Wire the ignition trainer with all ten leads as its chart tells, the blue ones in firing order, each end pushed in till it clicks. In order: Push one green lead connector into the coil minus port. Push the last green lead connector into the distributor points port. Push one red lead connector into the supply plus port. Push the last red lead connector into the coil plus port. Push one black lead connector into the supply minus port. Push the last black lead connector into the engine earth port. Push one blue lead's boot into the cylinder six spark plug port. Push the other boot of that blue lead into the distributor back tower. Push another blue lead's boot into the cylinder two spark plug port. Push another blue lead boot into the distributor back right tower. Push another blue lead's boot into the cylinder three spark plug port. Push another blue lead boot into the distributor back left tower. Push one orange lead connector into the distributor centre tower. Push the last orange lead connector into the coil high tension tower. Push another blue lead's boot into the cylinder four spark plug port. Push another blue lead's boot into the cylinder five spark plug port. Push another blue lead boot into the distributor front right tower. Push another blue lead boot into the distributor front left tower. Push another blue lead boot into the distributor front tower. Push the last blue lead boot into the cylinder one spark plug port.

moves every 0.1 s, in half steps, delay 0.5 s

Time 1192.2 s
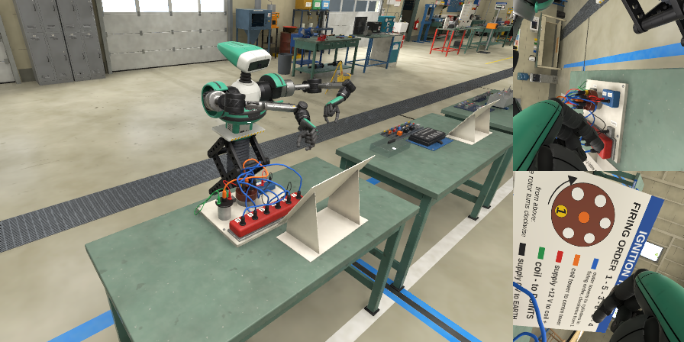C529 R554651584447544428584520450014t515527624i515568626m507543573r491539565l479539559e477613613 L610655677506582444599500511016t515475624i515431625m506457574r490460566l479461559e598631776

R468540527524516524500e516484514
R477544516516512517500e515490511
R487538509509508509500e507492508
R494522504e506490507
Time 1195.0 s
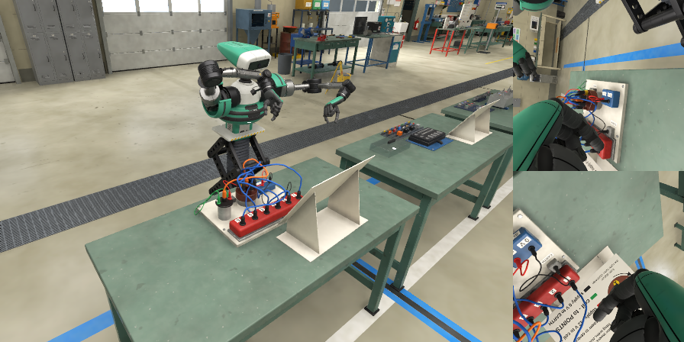C529 R521635634479541411576564512017t515524624i515569626m507544574r491540566l479539560e450584620 L610655677506582444599500511016t515475624i515431625m506457574r490460566l479461559e598631776

hold
hold
hold
hold
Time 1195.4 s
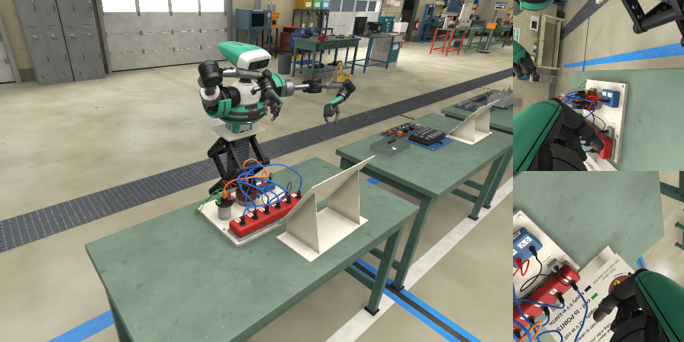C529 R521635633479541411576564512017t515524624i515569626m507544574r491540566l479539560e450584620 L610655677506582444599500511016t515475624i515431625m506457574r490460566l479461559e598631776

hold
hold
hold
hold
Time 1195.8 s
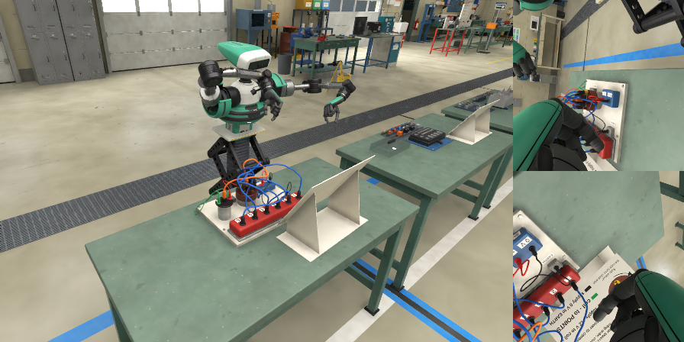C529 R521635633479541411576564512017t515524624i515569626m507544574r491540566l479539560e450584620 L610655677506582444599500511016t515475624i515431625m506457574r490460566l479461559e598631776

done
